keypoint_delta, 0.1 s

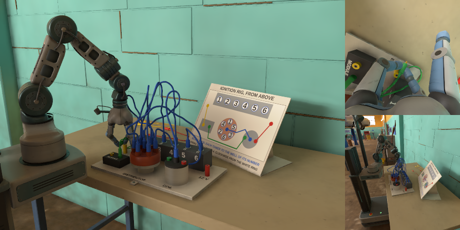R -228 488 1334, -4 100 5, 76 0 65, 7, tips 0 -12 156, 110 0 150, 0 14 157, -98 0 156. Base. Camera 529, -1 27 96, 100 2 0

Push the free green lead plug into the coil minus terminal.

R486465498513500498502500489t500509495i500500500m500484491r500500500 B500500500
